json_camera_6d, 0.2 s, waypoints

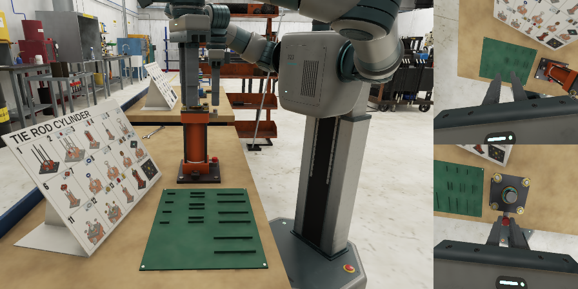R -5 -145 951, -1 95 33, -4 -33 94, 20. L -60 -100 626, -1 95 32, -40 -30 87, 25. Base. Camera 430, 1 -94 -33
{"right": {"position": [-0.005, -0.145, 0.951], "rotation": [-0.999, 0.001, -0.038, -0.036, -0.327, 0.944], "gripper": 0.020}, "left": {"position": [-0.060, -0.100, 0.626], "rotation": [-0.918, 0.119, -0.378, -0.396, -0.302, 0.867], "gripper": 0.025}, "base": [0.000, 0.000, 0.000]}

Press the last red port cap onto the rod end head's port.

{"right": {"position": [-0.006, -0.145, 0.951], "rotation": [-0.999, 0.001, -0.038, -0.036, -0.327, 0.944], "gripper": 0.000}, "left": {"position": [-0.060, -0.100, 0.626], "rotation": [-0.918, 0.119, -0.378, -0.396, -0.302, 0.867], "gripper": 0.025}, "base": [0.000, 0.000, 0.000]}
